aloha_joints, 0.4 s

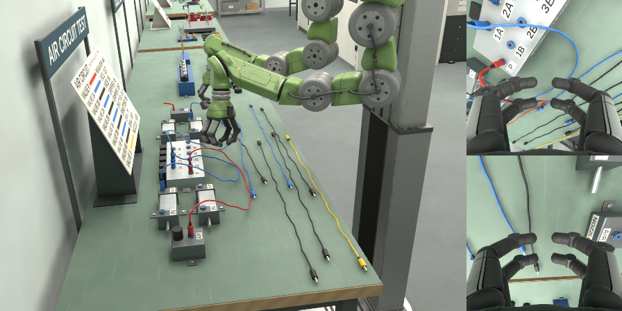R joints 42 0 56 50 43 -125 1, 440 -528 63, 6 -7 -100, 100 1 6, 20, tips 19 -18 130, 18 18 131, -18 18 131, -18 -17 131. L joints -32 -11 78 40 40 -137 117, 475 6 104, 9 18 -98, -80 -57 -18, 20, tips 18 18 131, 18 -18 131, -18 -18 131, -18 18 131. Torso joints 761. Base. Camera 613 1318 709, -12 -89 -44, -99 15 -4
[-0.566, -0.193, 1.356, 0.699, 0.700, -2.399, 2.043, 0.16, 0.018, 0.018, 0.131, 0.018, -0.018, 0.131, -0.018, -0.018, 0.131, -0.018, 0.018, 0.131, 0.737, -0.003, 0.980, 0.875, 0.754, -2.185, 0.022, 0.16, 0.019, -0.018, 0.130, 0.018, 0.018, 0.131, -0.018, 0.018, 0.131, -0.018, -0.017, 0.131, 0.761, 0.000, 0.000, 0.000]

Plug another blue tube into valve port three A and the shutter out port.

[-0.630, -0.319, 1.367, 0.730, 0.718, -2.505, 1.789, 0.15, 0.018, 0.017, 0.131, 0.018, -0.018, 0.131, -0.018, -0.017, 0.131, -0.018, 0.018, 0.130, 0.771, -0.108, 0.902, 1.085, 0.513, -2.006, -0.296, 0.16, 0.019, -0.018, 0.130, 0.018, 0.019, 0.131, -0.018, 0.018, 0.131, -0.018, -0.017, 0.131, 0.761, 0.000, 0.000, 0.000]
